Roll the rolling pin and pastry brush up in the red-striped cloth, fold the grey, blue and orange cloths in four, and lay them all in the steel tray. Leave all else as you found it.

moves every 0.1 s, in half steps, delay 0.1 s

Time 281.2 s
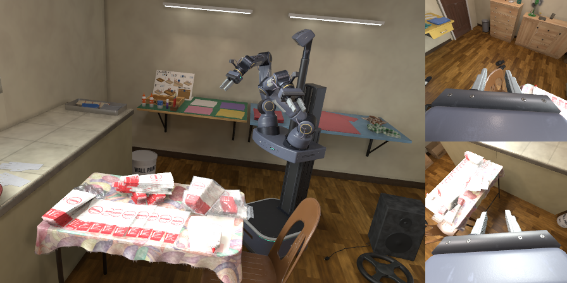C521 R525602735439571464450500586040e596560826 L613591600530547417406500466040e592589722

B535555532
B533551531
B531546528
B528542525
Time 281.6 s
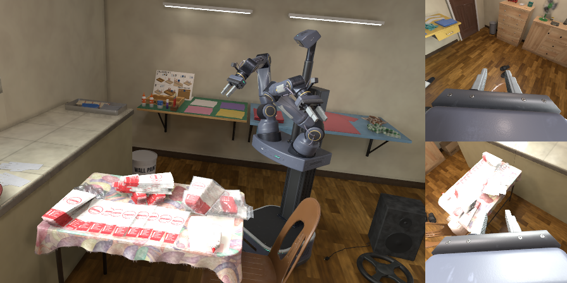C521 R528602697443571459442500581040e590560794 L628591570538548420410500457040e596589690

B525537522
B521532519
B517525515
B513520512
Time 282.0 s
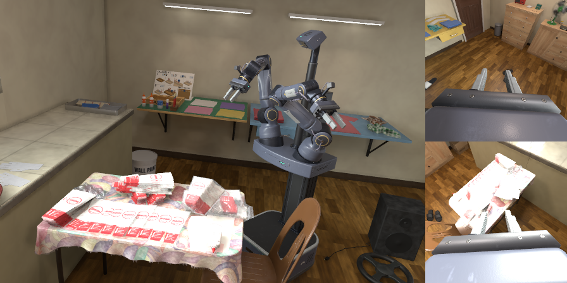C521 R531602673445571455437500578040e587560774 L638591552542548423412500452040e599589670

B509513508
B504506504
B501504501
B500508500
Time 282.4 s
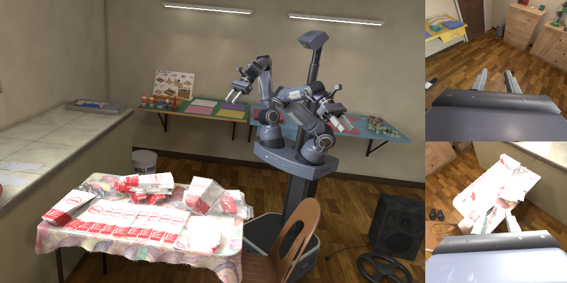C521 R532602667446571454436500577040e587560769 L642591548543547423413500451040e601589665

B500517499
B500525499
B500533500
B500539500
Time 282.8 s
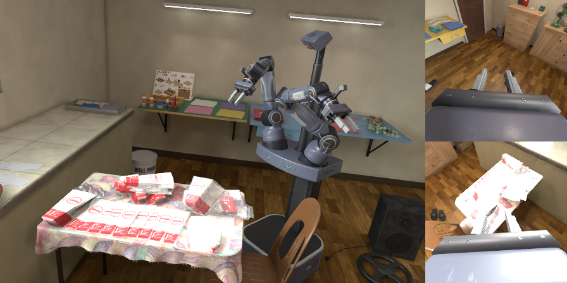C521 R540602657446571454436500577040e593560761 L649591538543547423413500451040e607589657

B500545500
B500552500
B500557500
B500562499
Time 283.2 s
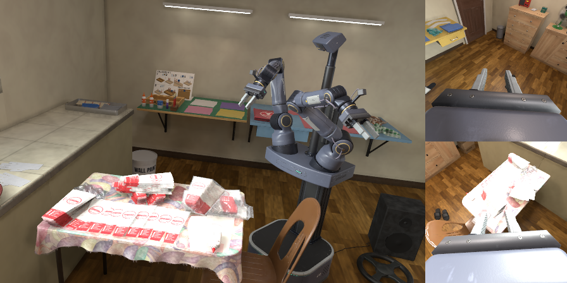C521 R552602643446571454436500577040e608560744 L662591523543547423413500451040e621589640

B500565499
B500567500
B500570500
B500572500
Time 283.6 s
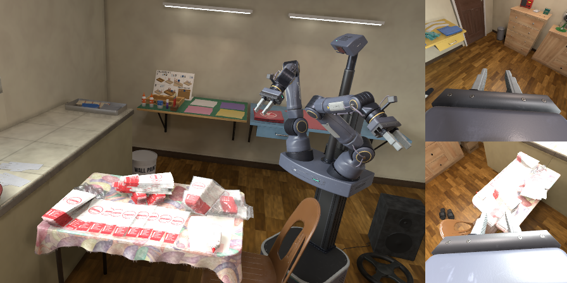C521 R571602620446571455436501577040e627560721 L680591501543547423413500451040e640589618

B500570500
B500571500
B500568499
B500566500
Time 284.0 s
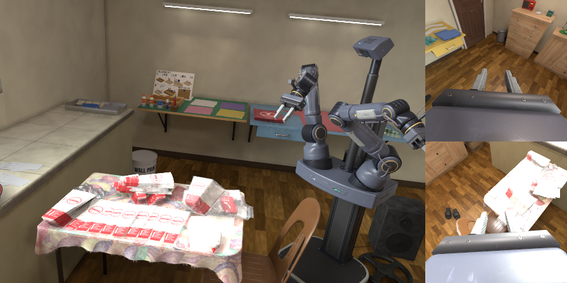C521 R591602596446571455436500577040e646560698 L700591477543548423413500451040e659589594

B500563500
B500559500
B500552500
B500548500
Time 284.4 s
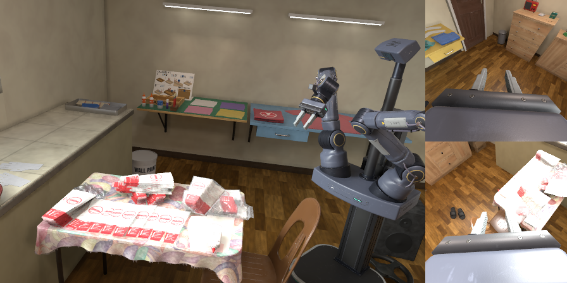C521 R608602576446571455436500577040e663560678 L717591457543548423413500451040e676589574

B500540499
B500533499
B500527500
B500519500
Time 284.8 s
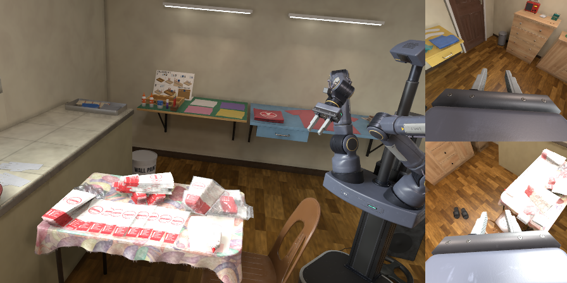C521 R617602565445571455436500577040e672560667 L726591445543548423413500451040e685589563

B500511500
B500504500
R498500506500500500500 B501504499
B502510497
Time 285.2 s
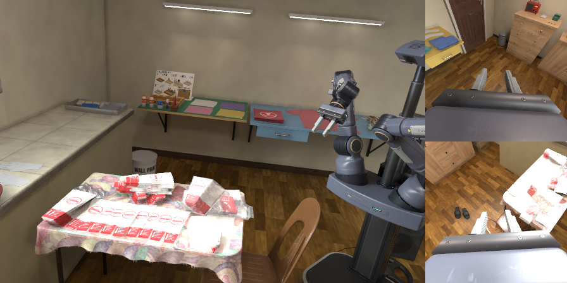C521 R619602563445571455436500577040e674560664 L727591443543547423413500451040e687589560

R504498498 B504518495
B505524494
B506530492
B507536491
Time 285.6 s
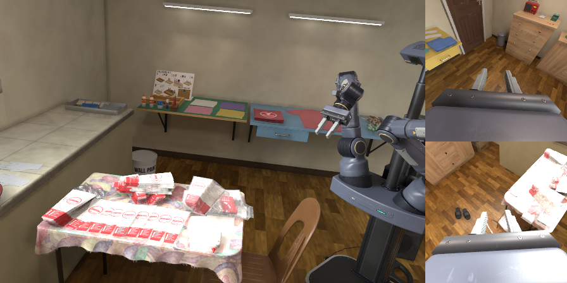C521 R623602555445571456438500579040e680561656 L729591433541547422412500453040e691589552

B508541489
B509546488
B510552486
B511554486
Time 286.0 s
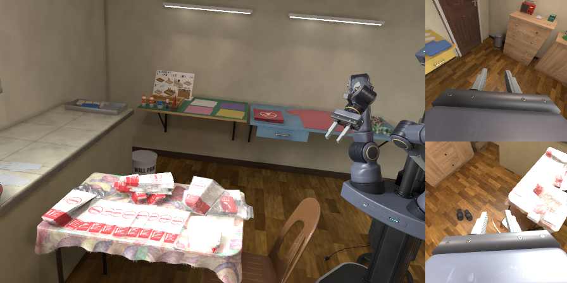C521 R631602540443571458441500581040e691560640 L733591414538547421410500457040e698589536

B513560484
B513562483
B513565483
B514568482
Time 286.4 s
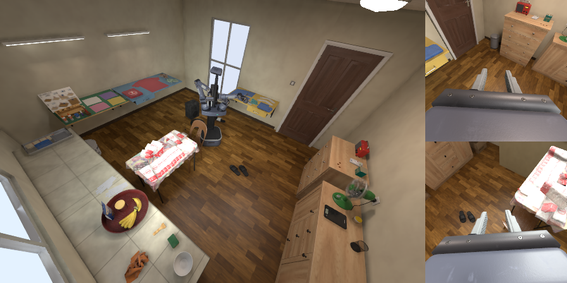C546 R520788711506571430400500492040e469747815 L680777733588547491490500400040e561775766

B514568482
B515570481
B515571481
B515573481
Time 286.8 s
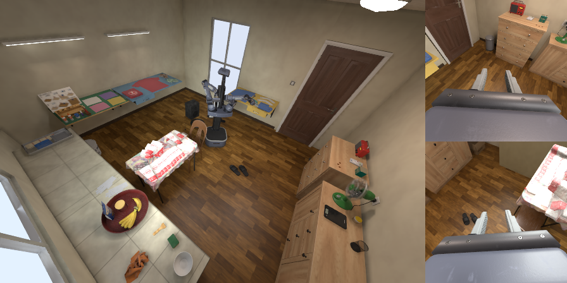C546 R544788709502571429400500497040e499747815 L705777721587547486484500401040e589775761

B514570482
B515570481
B514568481
B513566482
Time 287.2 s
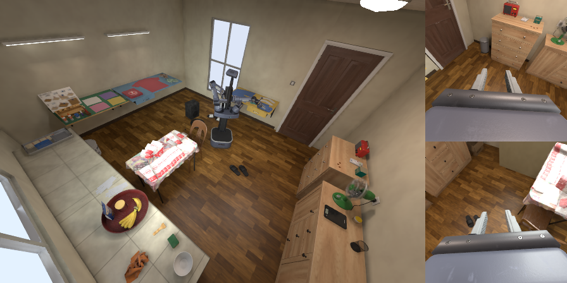C546 R569788705498571429400500503040e529747814 L730777708586547482479500402040e615775755

B513562484
B513560485
B511556485
B510552486
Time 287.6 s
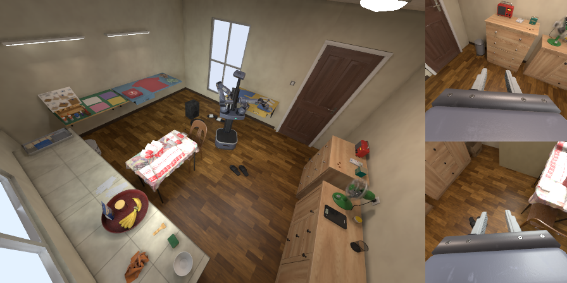C546 R589788701494571430400500508040e555747811 L751777696585547477474500403040e638775749

B509546488
B509542489
B508537490
B506531492
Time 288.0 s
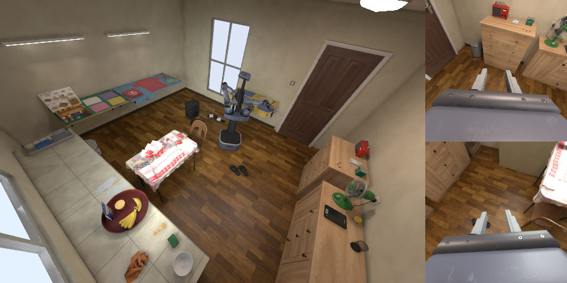C546 R604788697492571430401500511040e573747809 L765777687584548475471500404040e654775743

B505525493
B503518495
B502512497
B501506498
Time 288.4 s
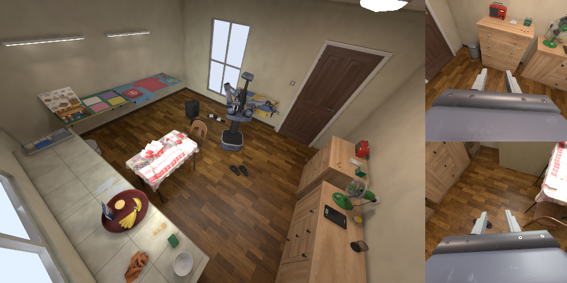C546 R610788695491571430401500513040e581747807 L772777682584548473469500405040e661775741

hold
hold
hold
hold
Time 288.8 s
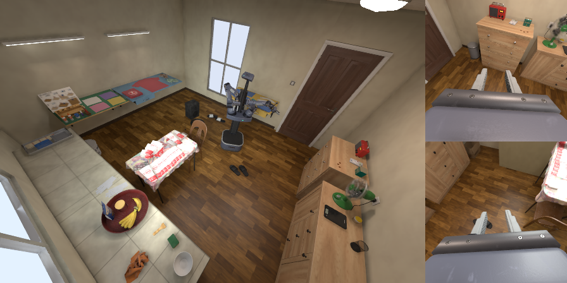C546 R610788695491571430401500513040e581747807 L771777682584547473469500405040e661775740

hold
B501502499
B502506498
B503512497
B505518495
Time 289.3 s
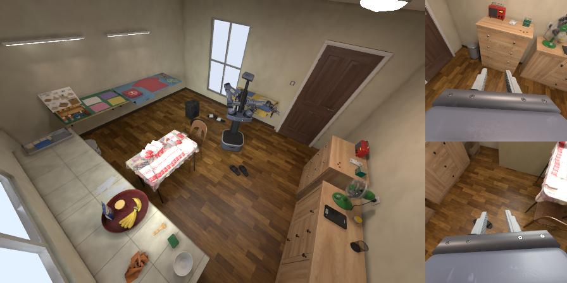C546 R611788695491571430401500514040e584747807 L772777681584547473469500405040e664775739

B507524493
B509529491
B510534489
B511539488
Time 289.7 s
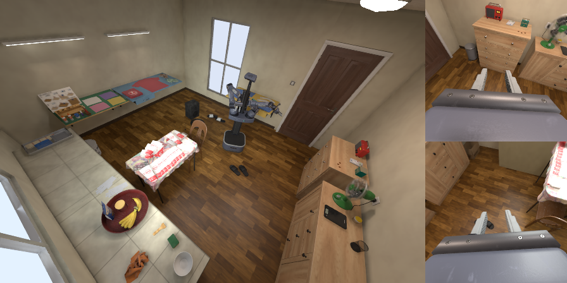C546 R620788691489571430401500516040e595747803 L781777672583547470466500406040e673775734

B512543487
B514548485
B516552484
B517556483
